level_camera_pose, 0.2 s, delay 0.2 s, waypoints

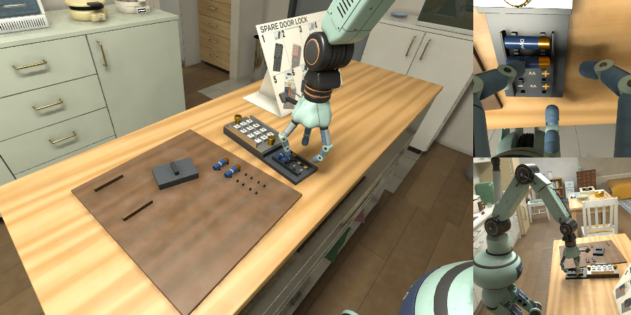R 190 417 552, 0 100 0, 98 0 20, 67, tips 0 -42 147, 36 21 147, -35 20 147. Base. Camera 467, 3 63 78, 100 -4 0
R547604388500600500598500520067t500500500i500500500m500500500 B500500500

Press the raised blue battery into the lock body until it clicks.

R549606390500600500598500520067t500499500i501500500m501500500
